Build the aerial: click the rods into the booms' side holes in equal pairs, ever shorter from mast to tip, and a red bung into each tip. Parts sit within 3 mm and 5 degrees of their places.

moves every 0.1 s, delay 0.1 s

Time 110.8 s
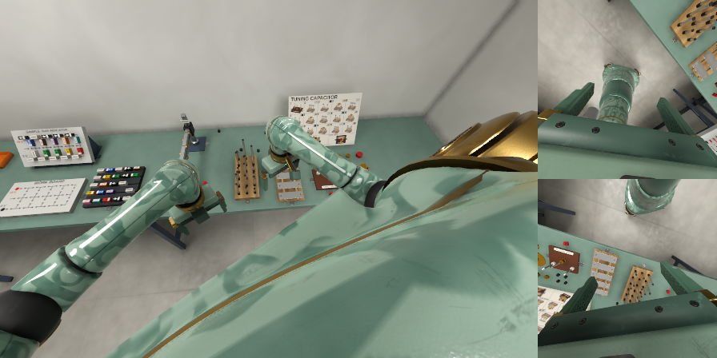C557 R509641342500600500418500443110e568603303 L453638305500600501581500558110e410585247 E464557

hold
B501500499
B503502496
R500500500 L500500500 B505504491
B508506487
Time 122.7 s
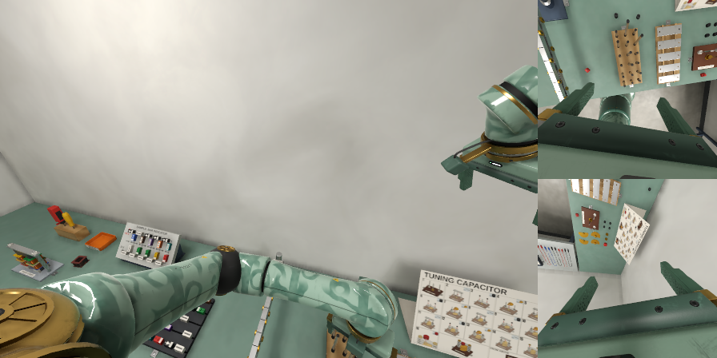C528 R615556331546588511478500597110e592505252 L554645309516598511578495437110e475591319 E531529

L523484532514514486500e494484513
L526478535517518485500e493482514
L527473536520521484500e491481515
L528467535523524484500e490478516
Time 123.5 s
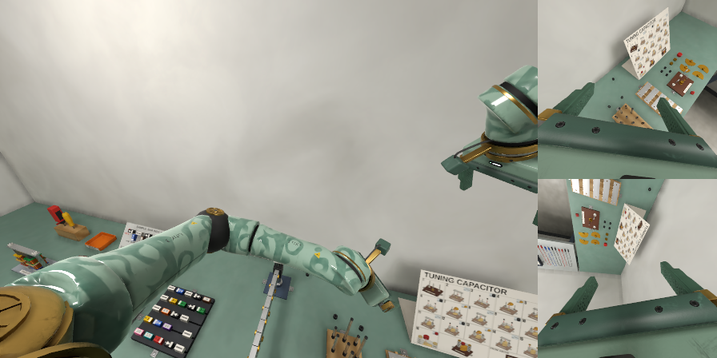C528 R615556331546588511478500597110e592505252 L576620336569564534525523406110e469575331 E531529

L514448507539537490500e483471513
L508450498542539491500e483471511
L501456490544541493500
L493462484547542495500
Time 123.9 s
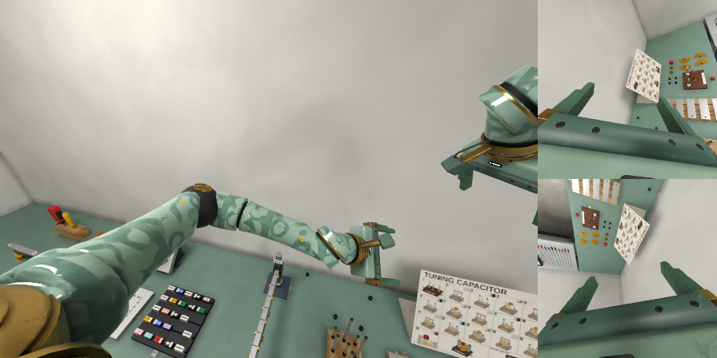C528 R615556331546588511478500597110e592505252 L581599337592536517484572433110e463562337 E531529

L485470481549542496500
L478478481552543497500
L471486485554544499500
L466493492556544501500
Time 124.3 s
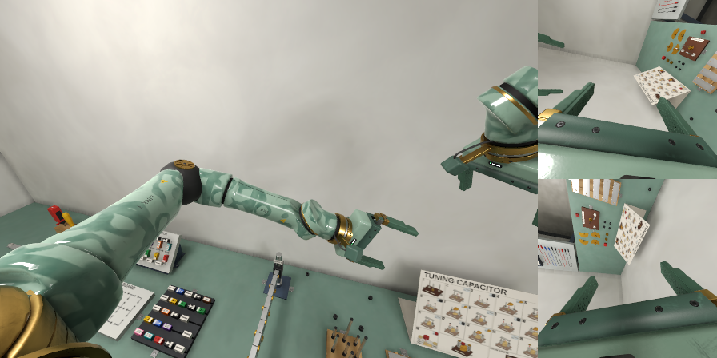C528 R615556331546588511478500597110e592505252 L575588331594531487470595504110e455549340 E531529

L461498501556543503500e487465499
L459502512554542504500e490465497
L456501523552541507500e492468496
L454500531548539509500
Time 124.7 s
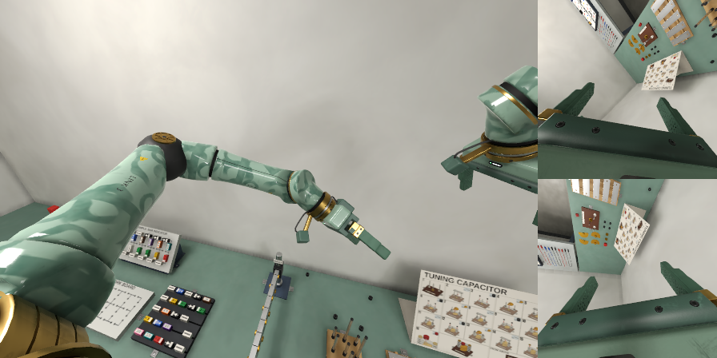C528 R615556331546588511478500597110e592505252 L557587332574558466503547588110e449535340 E531529

L452496539545537512500
L451492543540534515500
L451486546536531517500e494474492
L451482545531528518500e493478492
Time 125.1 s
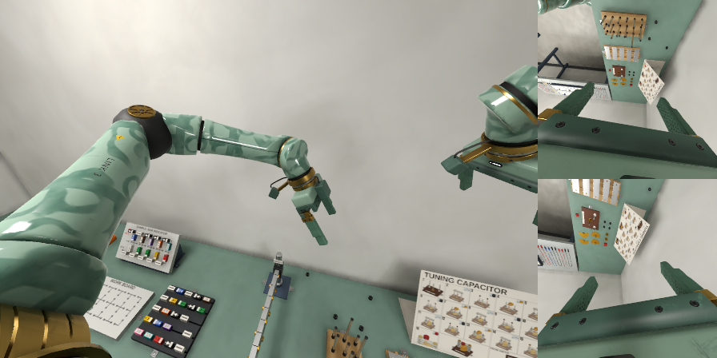C528 R615556331546588511478500597110e592505252 L537585349546587482549492587110e445523337 E531529

L451477544527524519500e494478492
L452474541523520520500e494479491
L454471537519517519500e494482491
L456470532516514519500e494484492
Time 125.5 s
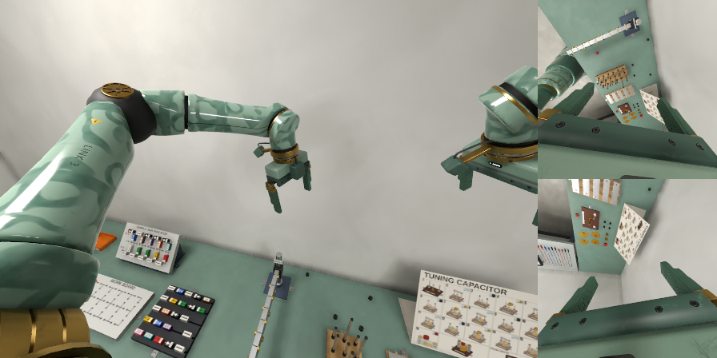C528 R615556331546588511478500597110e592505252 L516576368519598507578481560110e441514334 E531529

L461471526513511517500e495485492
L466472521511509515500e496487493
L470475517508507514500e497489493
L475478513506505511500e498491495
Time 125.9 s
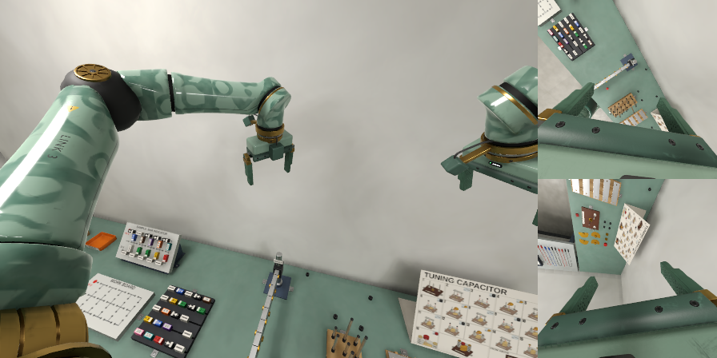C528 R615556331546588511478500597110e592505252 L500564379498597523589491544110e438508330 E531529

L481482509505503509500e498493496
L485486507504502507500e499495497
L491491504502501504500
L496496501
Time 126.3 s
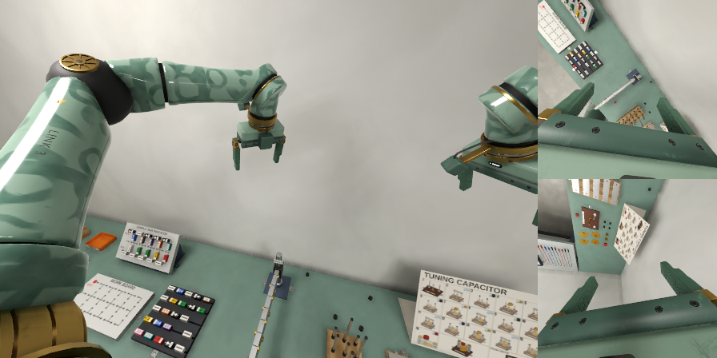C528 R615556331546588511478500597110e592505252 L492558382489595529592499540110e437505329 E531529

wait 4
L500499499
hold
hold
hold
L500500499
R500502500e499503500 L500503499e500503500
R500506500e499506500 L500506499e500507500
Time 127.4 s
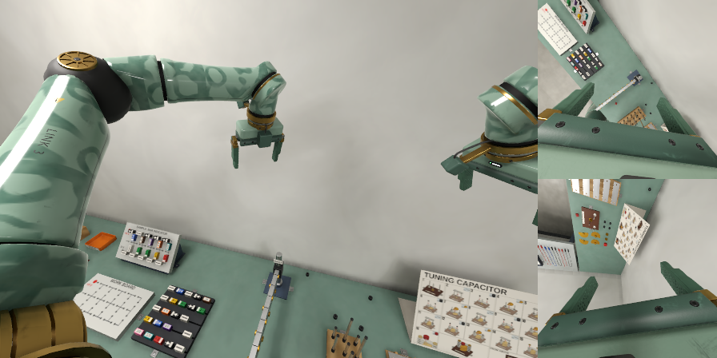C528 R615556331546588511478500597110e592505252 L491557383487595530592500540110e437505328 E531529

R500510499e500510500 L500509499e500510500
R499512499e500513500 L500512500e500513500
R499516499e500516500 L500516500e500516500
R500519500e500519500 L500519499e500519500
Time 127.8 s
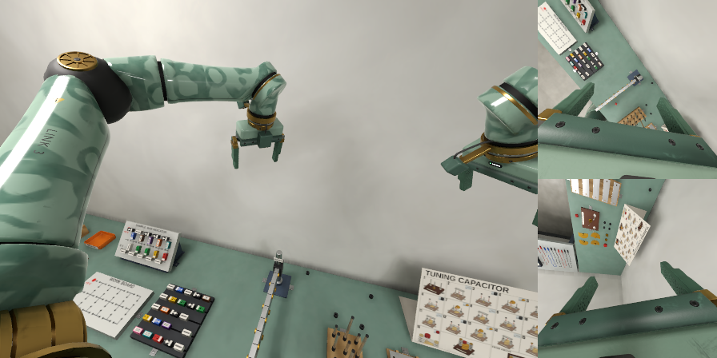C528 R615556331546588511478500597110e592505252 L491557383488595530592500540110e437505328 E531529

R500521500e500521500 L499521499e500521501
R500524499e501522500 L499524499e499523501
R500526499e502523500 L500526499e499524502
R500524499e501522500 L500524500e500523501
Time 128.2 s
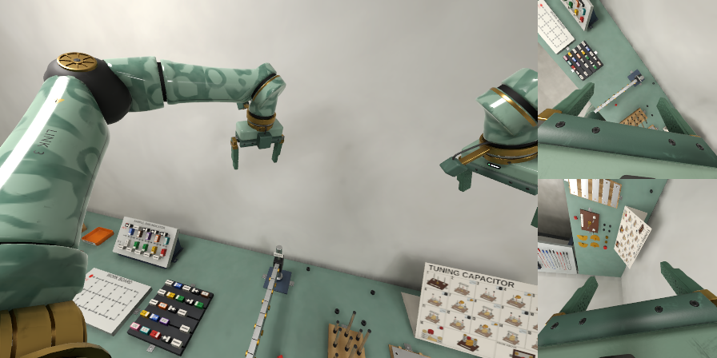C528 R615557331546588511478500597110e592505252 L491558382487595530592500540110e437505328 E531529

R500522500e501522500 L500522500e500522501
R500519500e500520500 L500519499e500521500
R500519499e500520500 L499519499e500521500
R499521499e501521500 L499522499e500522501
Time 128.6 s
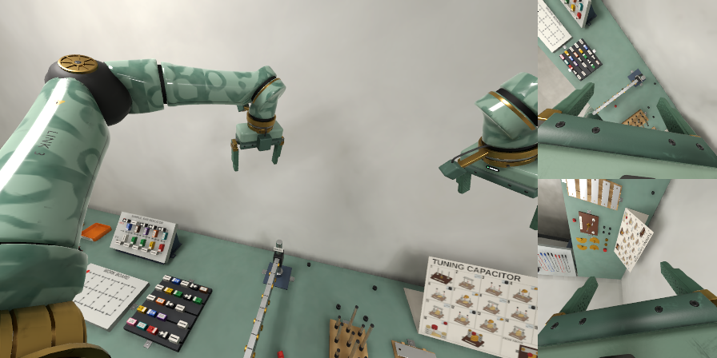C528 R615558331546588511478500597110e592505252 L491558382487595530592500540110e436506328 E531529

R500522499e501521500 L500521499e500522501
R500522500e501521501 L500521500e501521501
R500520500e501521501 L500520500e501521501
R500521499e501521501 L500521499e500521501
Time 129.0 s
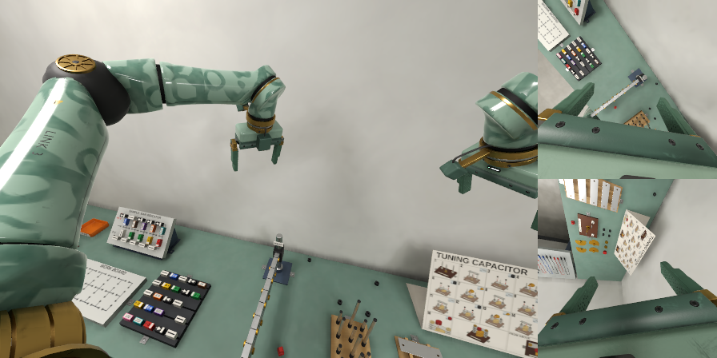C528 R614558330546588511478500597110e592505252 L491558382487595530592500540110e436506328 E531529

R500522499e501521500 L500522499e500522501
R500521499e501521501 L500522499e500522501
R500521500e501521501 L500522500e500522502
R499521500e502521501 L500521500500500501500e500522502
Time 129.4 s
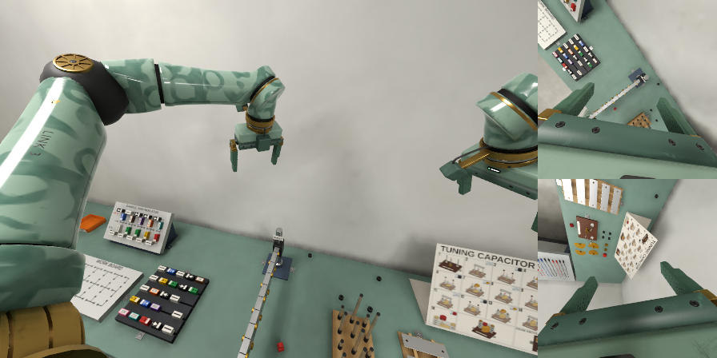C528 R614558330546588511478500597110e592506251 L491558381488595530592500540110e435507328 E531529

R499521500e502520501 L500521500e500521502
R500518499e501518500 L500518499e499519501
R500520499e502520501 L499520499e499520501
R500521499e502521501 L499521499e499521501
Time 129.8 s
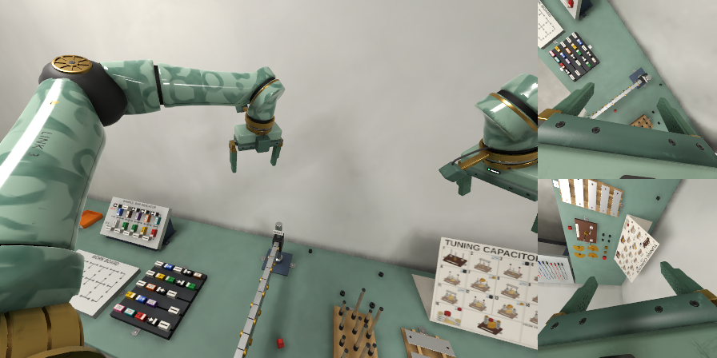C528 R613558329546588511477500597110e593504251 L490559380487595530592500540110e435506328 E531529

R500523500e502521501 L500522500e499522502
R500522500e502520501 L500521500e499522502
R500520499e502520501 L500520500e499521502
R500521499e503521501 L500521499e499522502
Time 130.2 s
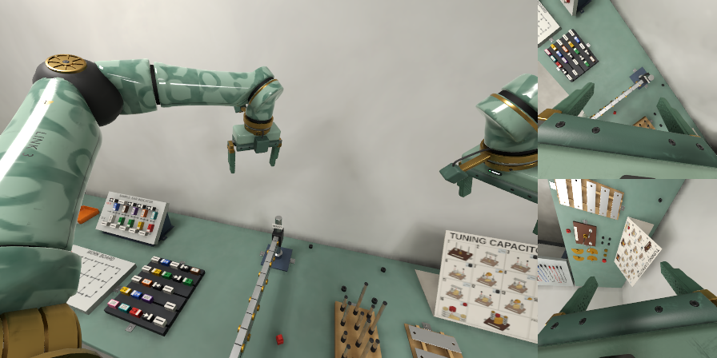C528 R613558328546588511478500597110e593504250 L489559379487595530592500540110e434506327 E531529

R500522499e503521501 L500522499e499523503
R500522500e503521501 L500522500e498523503
R500522500e503521501 L500522500e498523503
R500521500e503520501 L500521500e499522502
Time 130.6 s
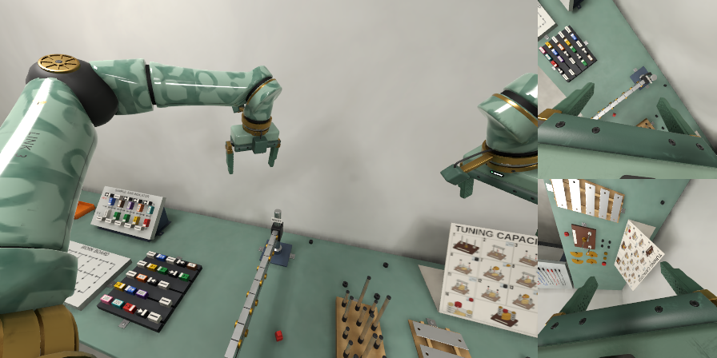C528 R612558326546588511477500597110e593503248 L488559378487594530592500540110e432506327 E531529

R500522499499500500500e504521501 L500522499e499522503
R499522499e504520501 L500522499e498522503
R500520500e504518501 L500520500e498520503
R500517500e503516500 L499517500e499518502
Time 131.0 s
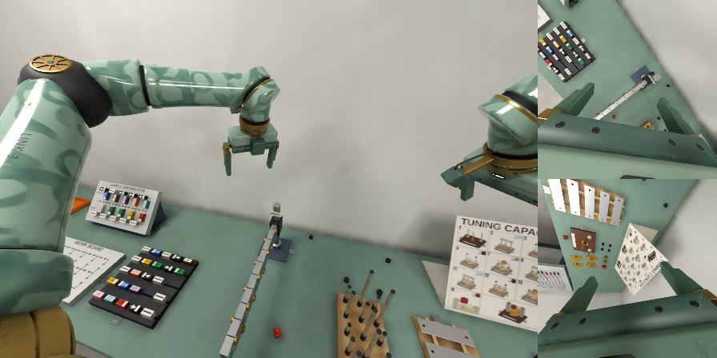C528 R610559324546588510477501597110e593502247 L487559376487595530592500540110e430506326 E531529

R500517499e503516500 L499517499e499519502
R500519499e504518500 L500519499e498521503
R500521499e505519500 L500521499e498522503
R500521500e505519500 L500522500e498522503
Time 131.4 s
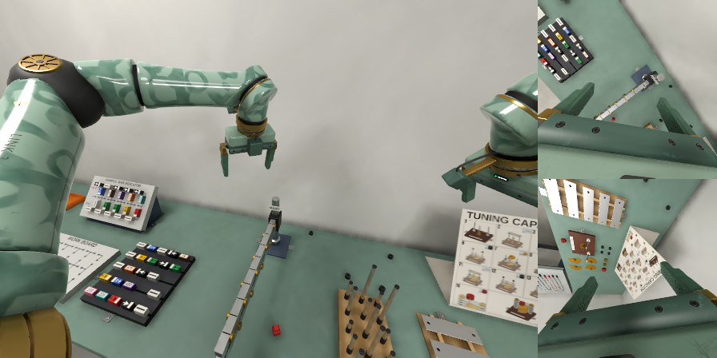C528 R609558322546588510477501597110e594501245 L486558374487594530592500540110e428506325 E531529

R499521499e505519501 L500521499e498522504
R499518499e504517500 L500517499e498520503
R499514499e504516500 L499514499e498519502
R500511499e503513499 L499511499e498517502
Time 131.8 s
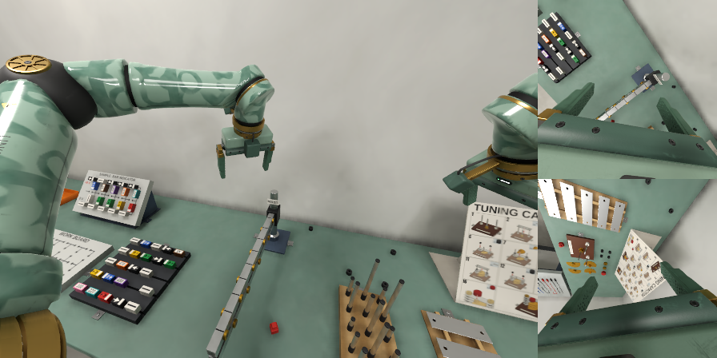C528 R607558319546588510477501597110e594500242 L484558371487594530592500540110e426506324 E531529

R500507499501500500500e502508499 L500508499e499512501
R500504499e501504499 L500505499
L500501499
R499501499
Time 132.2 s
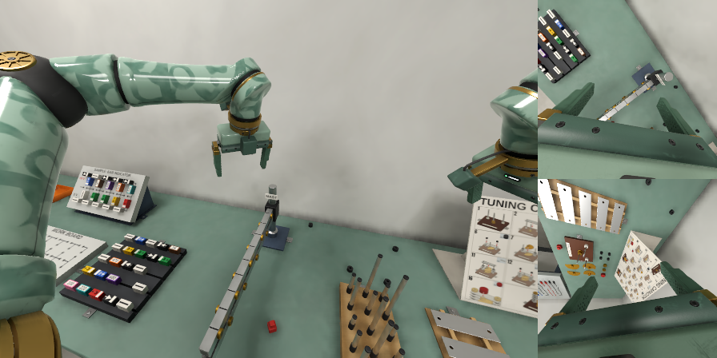C528 R606555317546588511477500597110e594498240 L483556369487595530592500540110e424505322 E531529

R499501499
hold
hold
R500501500 L500501499
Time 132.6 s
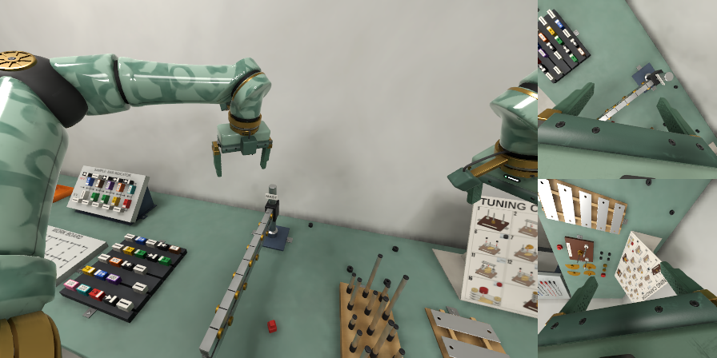C528 R606555317546588511477500597110e594498240 L483556369487595530592500540110e424505322 E531529

R500506500e501506502 L500505499e499506501
R500513500e503512503 L500513500e498514503
R501521501499500500500e505518503 L500521501e498522505
R501526501e506521504 L501526501e498525506
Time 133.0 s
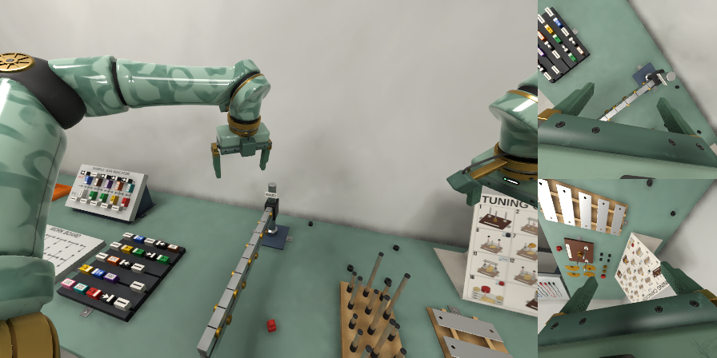C528 R605556316546588511477500597110e594497240 L482557368487594530592500540110e424505322 E531529

R500529500e507523504 L500528501499500500500e498527507
R500525500e507521503 L500524500e498526506
R500520500e506519502 L500520499e498523505
R500519499e506518502 L500520499e498523505
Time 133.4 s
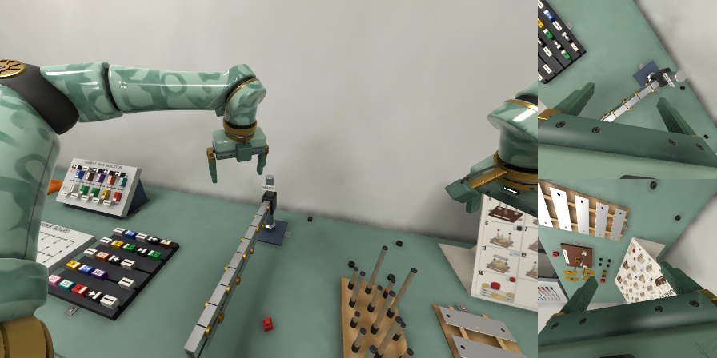C528 R604558313546588510477501597110e594498238 L480558365487595529592501539110e421507321 E531529

R500519499e505518502 L500520499e498522505
R500520499e505518502 L500519500e498523505
R499520499e506519502 L499520499e498524505
R499520499e507519502 L499520499e497525505
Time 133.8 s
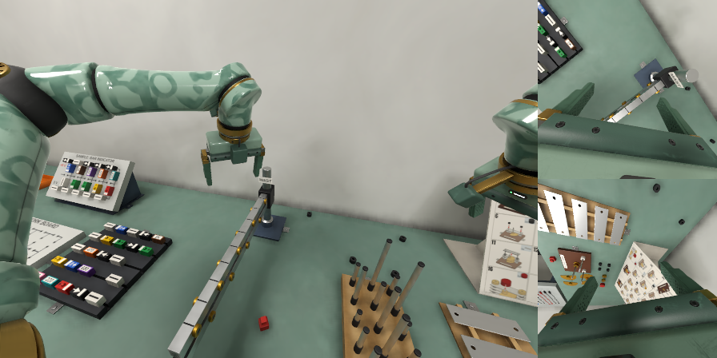C528 R601558309546588510477501597110e594495234 L478558361487595529592501540110e417507320 E531529

R499517499e506517501 L499517498e497523505
R499510498e504513499 L499510498501500500500e497519503
R499501498 Le498510501
L499499498
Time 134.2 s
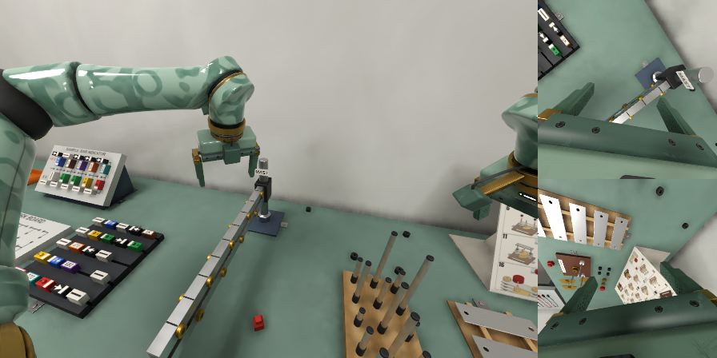C528 R599556305546588510477500597110e594495231 L475556357487595530592500539110e414509318 E531529

R499499499501500500500 L500498499
hold
hold
E497503
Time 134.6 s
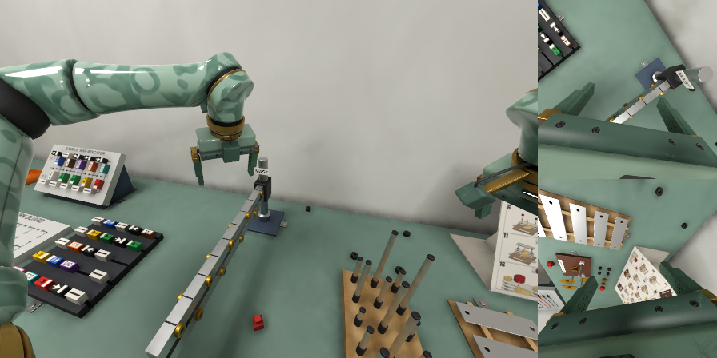C528 R598555305546588511477500597110e594494230 L475555357487594530592500540110e414508318 E531529

E482518
E459541
E443557
E446554
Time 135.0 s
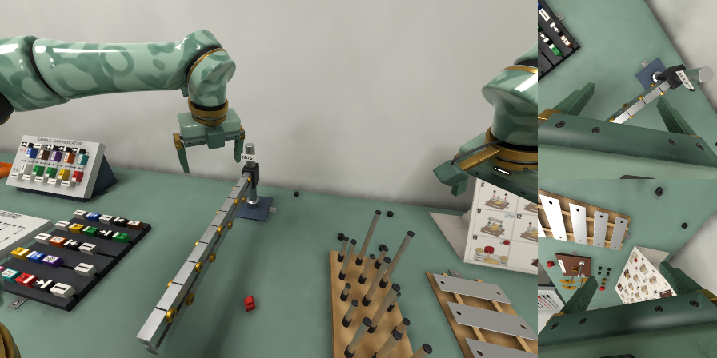C534 R591553314545588515468500595110e594492240 L463553354484594529588500548110e406506310 E526534

hold
hold
hold
hold
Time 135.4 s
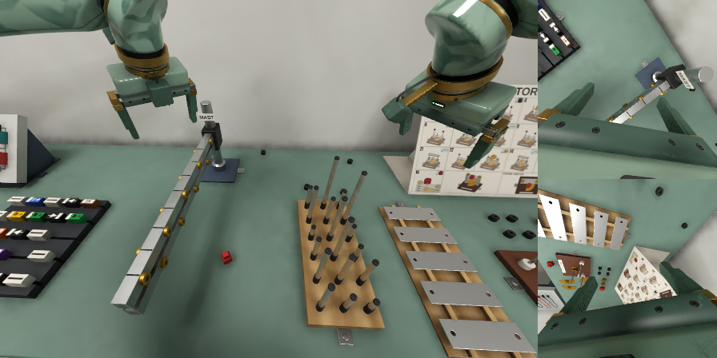C542 R577550329542588522454500589110e591489256 L445550349480594526580500561110e395503297 E517543

hold
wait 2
R511500496498500499460e508504498 L505500499500500500460
R523500493497501499460e516507495 L513500498501501501460e507502507
R539499491498501500460e525507487 L530499497504501504460e521497515
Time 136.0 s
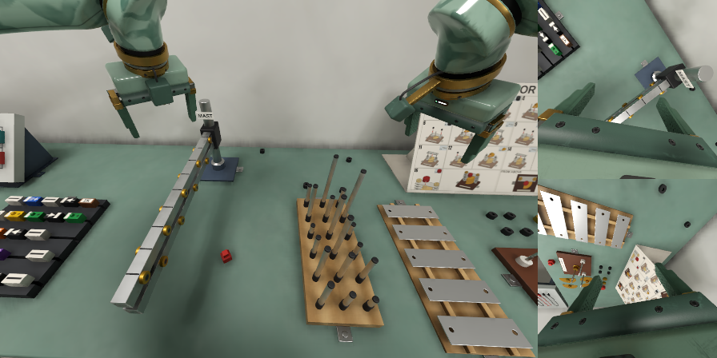C543 R579549328542588520454502589077e592489256 L446550349480594526579500561092e395503296 E517543

R548495490500500500460e532510481 L544499496506501507460e537489520
R542492492501500500476e527509482 L552499495506502508460
R529493496502500501500e517505486 L553500494506503508500
R513494499e508501492 L551500496505504506500
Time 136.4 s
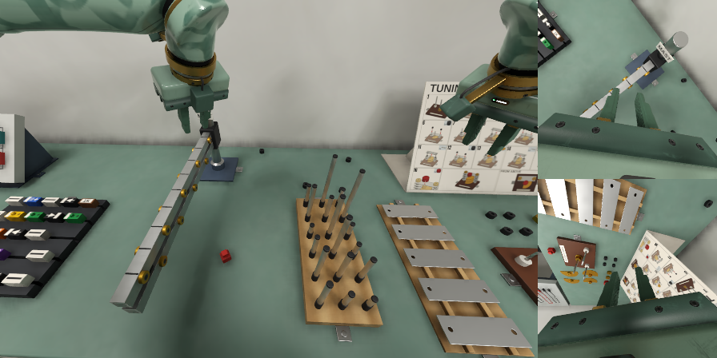C543 R595548325542589520454502589028e603493250 L461550347472590533580503560028e409499304 E517543

R504497499 L552501495503505505500
L553501494501506503500
L554502494500507501500
L554502494498507499500
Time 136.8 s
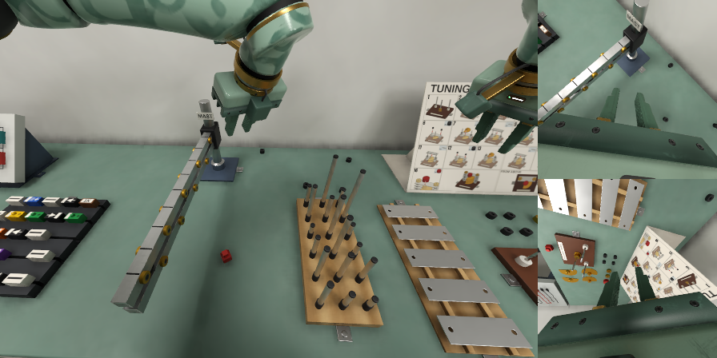C543 R599547325542588521454500589028e606494247 L486550345468586539584507553028e431495308 E517543

L555503493497508497500
L556503493495509495500
L555504492494510494500
L556505492493511492500
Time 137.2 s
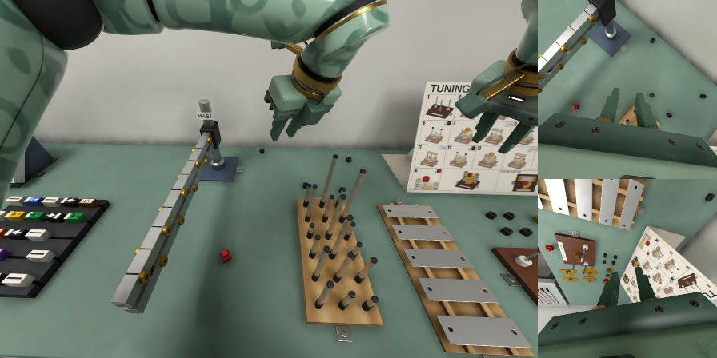C543 R599547325542588521454500589028e605494248 L507552342474589538589507545028e450497309 E517543

L555505492493511491500e531518502
L548506493494508492500e531518501
L538507494497504495500
L522507495
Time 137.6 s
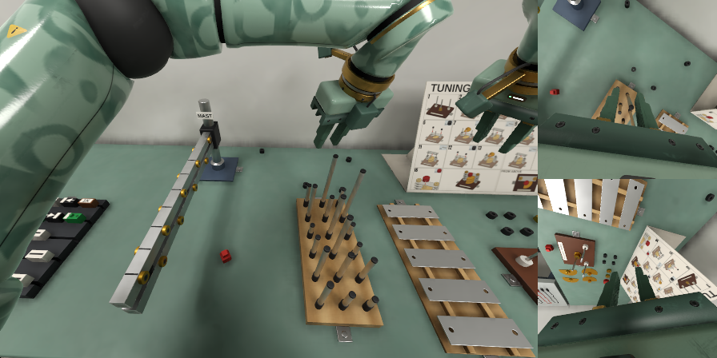C543 R599547325542588521454500589028e605494247 L532555338489594531595501531028e465503309 E517543

L508507497500501499500
L501504499
hold
hold
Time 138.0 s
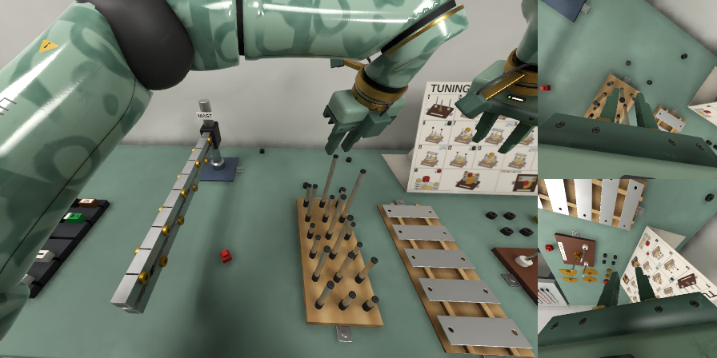C543 R599547325542588521454500589028e606494247 L536557337490595531595500530028e470506309 E517543

hold
L499500500
hold
R499499499
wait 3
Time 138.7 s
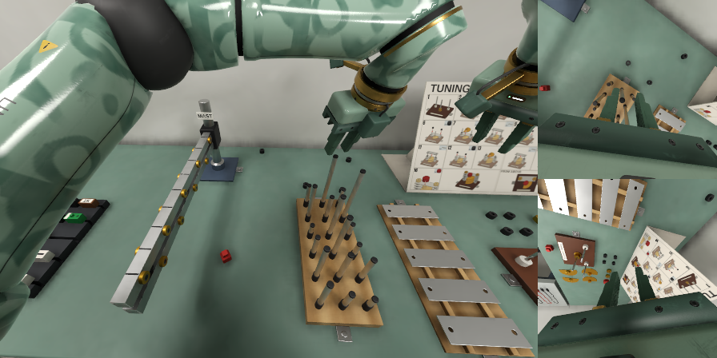C543 R598547325542588521454500589028e606494247 L536557337490595531595500530028e470506309 E517543

L499505497
L498511494
L497514494
L497513495
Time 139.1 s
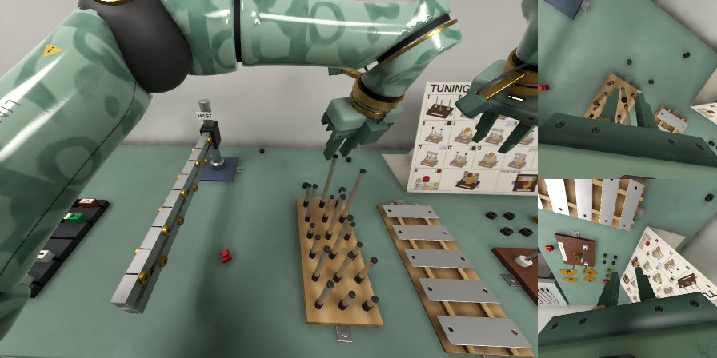C543 R598547325542588521454500589028e605494247 L535561336490595531595500530028e469507310 E517543

L499514497
L500513498
L500508499
hold
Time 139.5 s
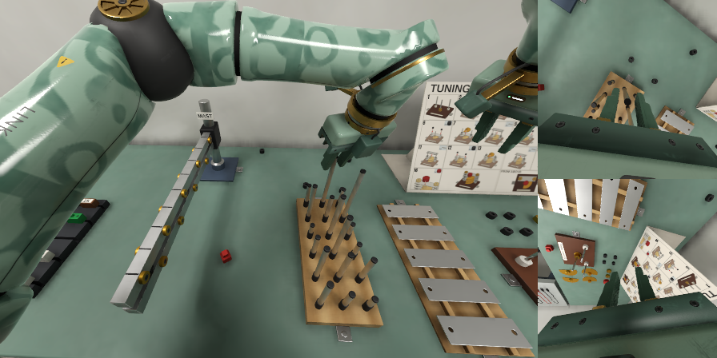C543 R598547325542588521454500589028e605494247 L535566335490595531595500530028e468510311 E517543

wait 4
L499499500
hold
L499499500
hold
hold
L500499499500500500472
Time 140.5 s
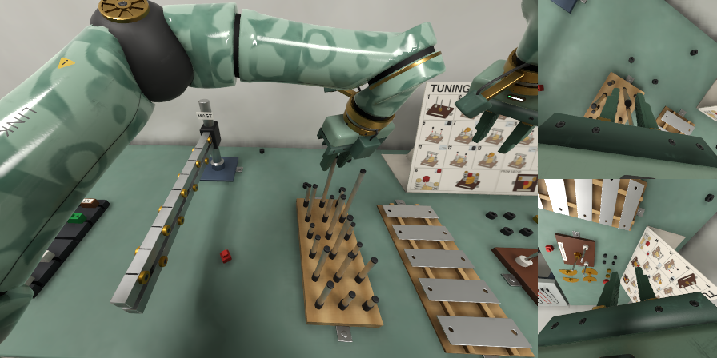C543 R598547325542588521454500589028e605494247 L535566335490595531595500530028e468510311 E517543

hold
hold
hold
R500499499 L499499500
R500496496500499501500 L499494500
